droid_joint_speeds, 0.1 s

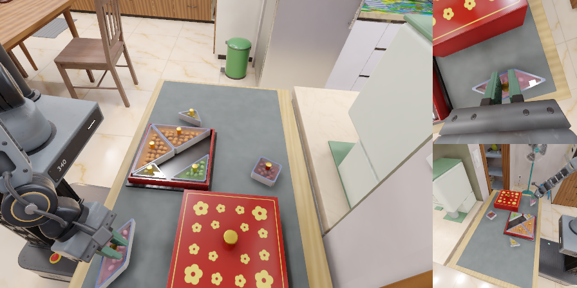R joints 41 25 125 -92 -18 -117, 442 -251 85, 56 -6 -83, -11 -99 0, 16. Torso joints 523. Camera 647 -380 599, -6 66 -75, 99 14 5

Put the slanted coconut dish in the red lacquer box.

[-0.39, -0.43, 0.16, -0.62, 0.21, 1.07, 1.00, -0.001]
